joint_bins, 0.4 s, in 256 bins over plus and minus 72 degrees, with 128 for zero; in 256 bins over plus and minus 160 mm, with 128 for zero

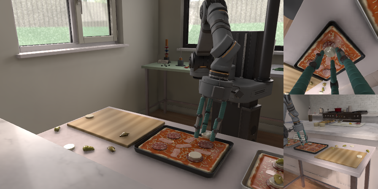R joints 3 -55 33 99 -29 53 33, 511 273 63, 19 -6 -98, -25 96 -10, 46. Torso joints 759. Base. Camera 1102 749 421, -54 -79 -28, -82 57 -2

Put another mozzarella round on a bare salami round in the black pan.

129 127 131 129 128 124 130 92 128 128 128 128
